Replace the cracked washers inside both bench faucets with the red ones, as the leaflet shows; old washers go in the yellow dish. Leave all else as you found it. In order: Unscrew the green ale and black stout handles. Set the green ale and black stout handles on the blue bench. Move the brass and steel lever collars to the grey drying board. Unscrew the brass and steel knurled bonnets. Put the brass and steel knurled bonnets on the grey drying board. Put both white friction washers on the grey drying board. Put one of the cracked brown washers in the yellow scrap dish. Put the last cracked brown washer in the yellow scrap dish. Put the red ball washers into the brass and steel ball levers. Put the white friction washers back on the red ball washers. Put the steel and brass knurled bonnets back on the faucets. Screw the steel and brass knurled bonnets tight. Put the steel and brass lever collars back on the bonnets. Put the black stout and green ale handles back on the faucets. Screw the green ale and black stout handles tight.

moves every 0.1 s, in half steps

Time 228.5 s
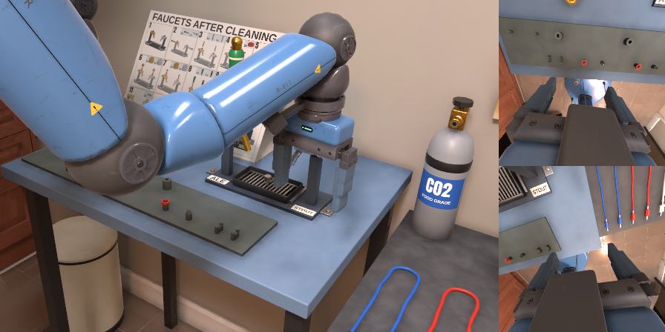C527 R525598412500600500578500437094e467555359 L427598464500600500578500438094e370562413

hold
R500494500 L500494500
R500480500e500482500 L500480500e500482500
R500466500e500464500 L500466500e500464500
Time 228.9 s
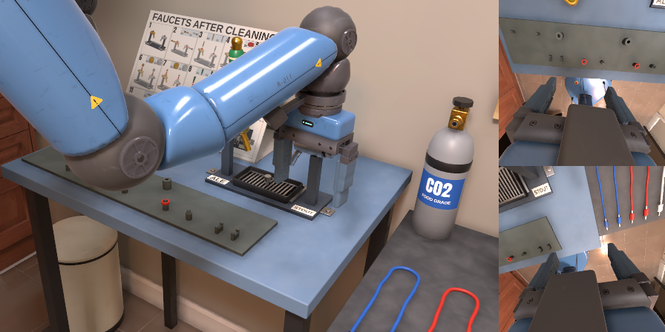C527 R525595412500600500578500437094e468553359 L427595464500600500578500437094e370561413

R500462500e500460500 L500464500e498460500
R498472498e500470500 L498472498e498470498
hold
R500498500
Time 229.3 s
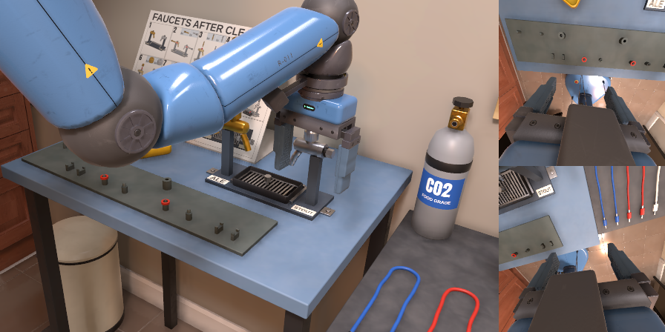C527 R525590412500600500578500437094e467547359 L427590464500600500578500437094e370554413

hold
hold
hold
L500498500 B500499500
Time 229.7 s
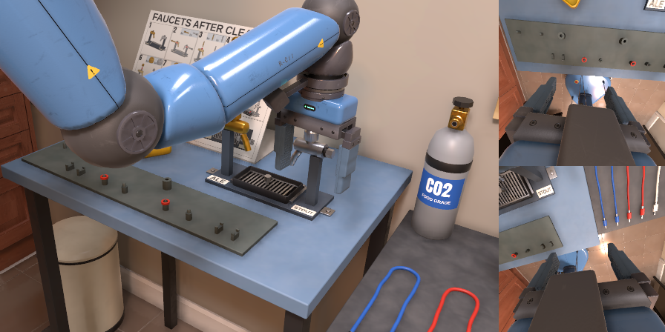C527 R525590412500600500578500437094e468547359 L427590464500600500578500437094e370554413

B503493503
B507481507
B512467512
B517455516
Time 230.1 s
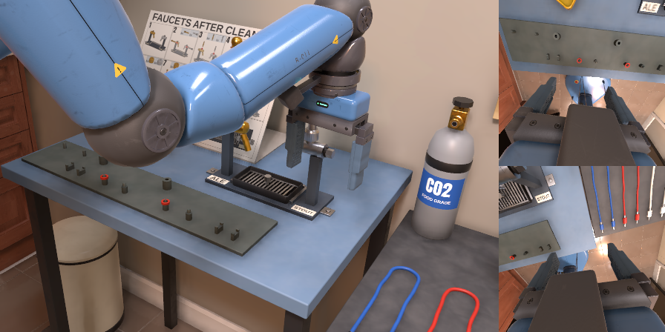C527 R532589413501600500580499440094e475547358 L433590462501600500580499440094e376554410

B520448518
B521446519
B520448519
B518453518
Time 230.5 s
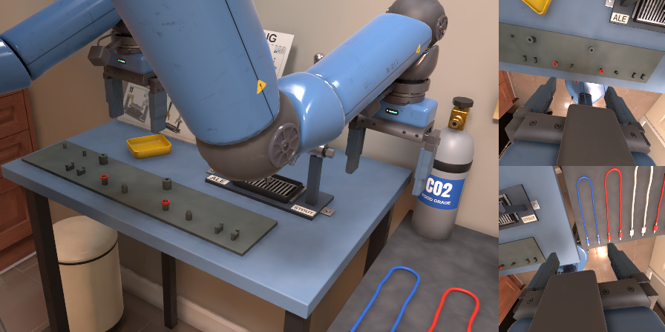C527 R555591413499600500583501444094e498547356 L453590457500600500583501444094e397554403

B514462515
B510474510
B505488505
hold
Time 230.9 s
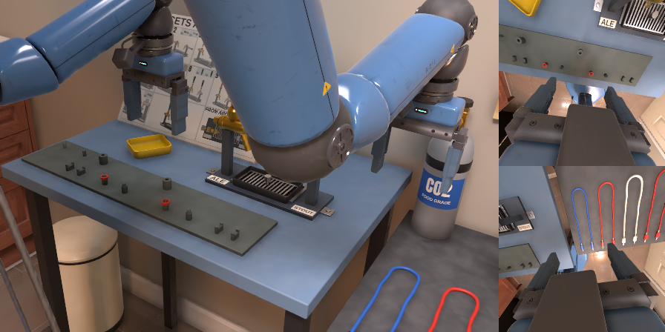C527 R563591415499600500584500446094e511547356 L460590456500600500585500447094e408554399

hold
hold
hold
hold
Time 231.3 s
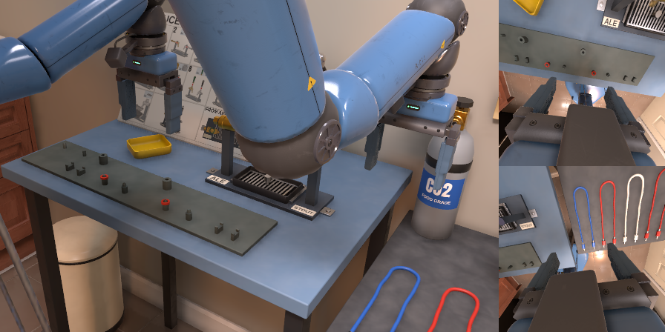C527 R561590415500600500584500446094e510547356 L458590456500600500585500447094e407554399

hold
hold
hold
hold
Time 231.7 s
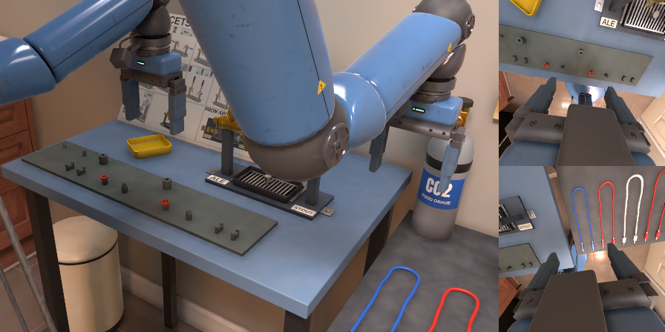C527 R562590415500600500584500446094e511547356 L459590456500600500585500447094e408554399

R494494502500500500486 L498496502500500498486
R488478510502498498500 L510486508504502496500
R480462522502496498500 L526472516510504492500
R464454538504492498500 L542462524510508492500
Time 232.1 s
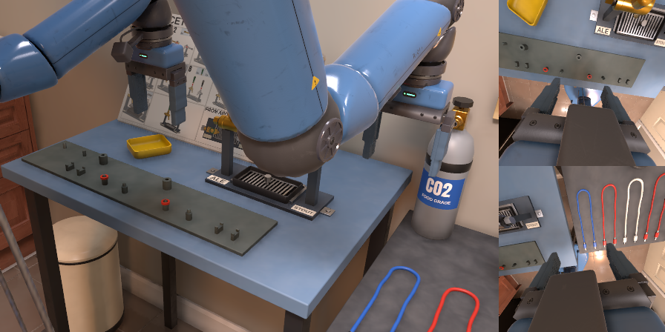C527 R559584418501600501586500448083e510547357 L463586459504600505583499445080e409554400

R446452554508488496500 L554458532508512494500
R436456564508488494500 L560458538506514496500
R434462566508488494500 L560458540504516496500
R434464566508486496500 L560458540502518498500
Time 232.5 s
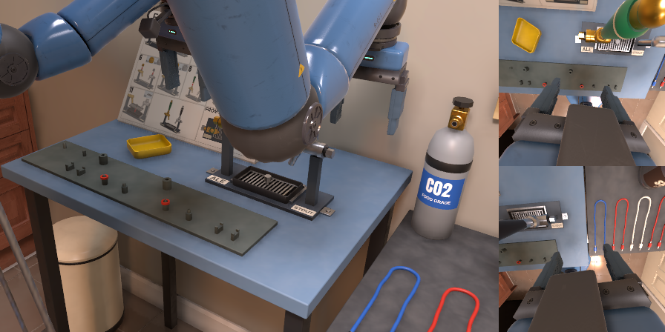C527 R545575432505600508590499457080e506546362 L476577467508599508576499435080e418549408

R436466566508486498500 L560462538502518500500
R436472566506490500500 L554468534500512502500
R438480562502492502500 L546476530498506504500
R452488550498494502500 L532484524496504504500
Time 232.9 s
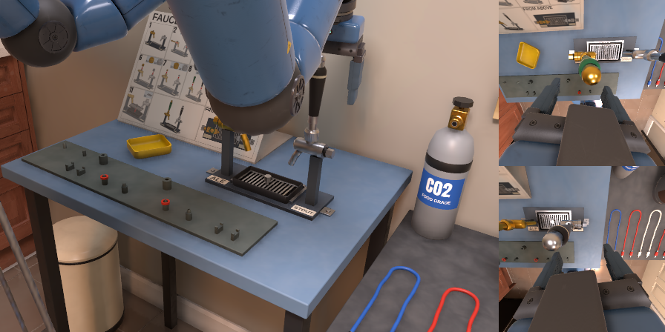C527 R531570447505599511593500464080e502542370 L488570474506600506571500429080e429541418

R470496538494494502500 L520490516496502504500
R484500524494496504500 L510496510498502502500
R492498514496498504500 L508498506498502502500
R498498508496500502500 L506498502
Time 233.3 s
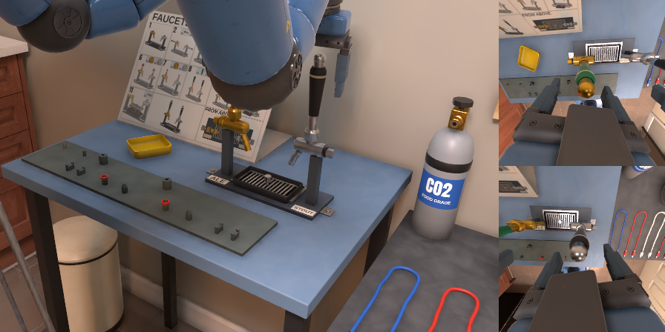C527 R528569452502600507594500466080e501538377 L490570477504600504570500428080e433537421

R502500504 L504498500498500502500
hold
R500500500
R498500500500498500500
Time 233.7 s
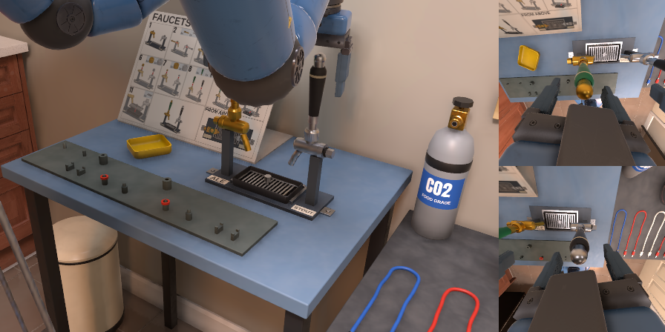C527 R528570452502600506594500466080e502537378 L490570477503600503570500428080e434536422

hold
R500498500500500500500 L500498500
hold
hold
hold
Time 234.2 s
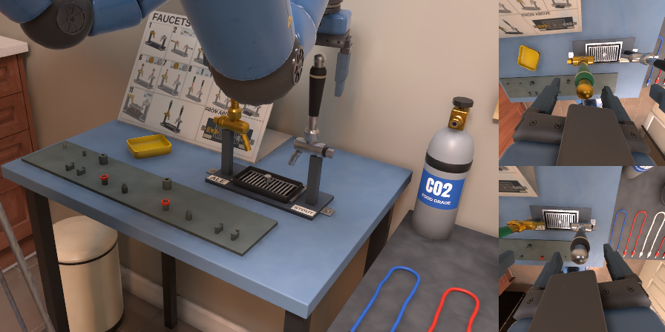C527 R528569452502600506594500466080e502537378 L490570477503600503570500428080e434536422

hold
R504500510496500502470 L508500508498500502470
R508500522494500502500 L516500518
R512500528494500502500 L520500522498500504500
